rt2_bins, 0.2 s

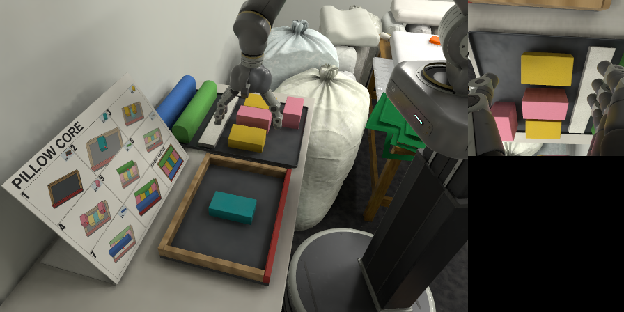R 491 -169 1015, 0 0 -100, 95 -33 0, 151, tips 0 -88 176, 30 86 178, 0 86 178, -30 86 178. Base. Camera 597 624 1572, -6 -74 -66, -100 7 2

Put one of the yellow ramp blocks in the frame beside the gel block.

0 125 115 123 128 128 128 1 128 128 128 128 128 128 128 128 128 128 128 128 128 128 128
